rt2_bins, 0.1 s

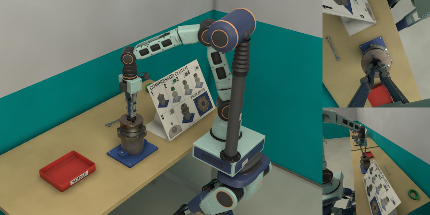R 385 260 229, 0 0 -100, -99 15 0, 12. Base. Camera -790 1428 1259, 55 -65 -52, -76 -65 1

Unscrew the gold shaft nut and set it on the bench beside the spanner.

0 128 127 128 128 128 168 241 128 128 128
